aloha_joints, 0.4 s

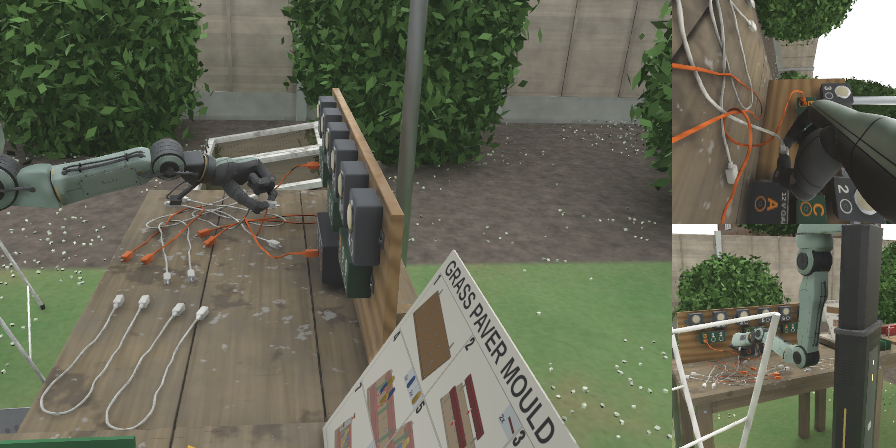R joints 23 1 101 18 -34 -75, 649 -222 93, 51 -62 -60, 85 49 21, 2, tips 21 42 129, 25 70 132, 8 55 74, -14 52 66. Torso joints 659. Base. Camera -85 -1376 613, 58 72 -38, 79 -62 3
[0.406, 0.010, 1.765, 0.316, -0.592, -1.302, 0.01, 0.021, 0.042, 0.129, 0.025, 0.070, 0.132, 0.008, 0.055, 0.074, -0.014, 0.052, 0.066, 0.659, 0.000, 0.000, 0.000]

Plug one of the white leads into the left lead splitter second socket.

[0.431, 0.074, 1.696, 0.852, -0.666, -1.737, 0.00, 0.025, 0.067, 0.113, 0.030, 0.045, 0.114, 0.008, 0.054, 0.075, -0.013, 0.052, 0.067, 0.659, 0.000, 0.000, 0.000]
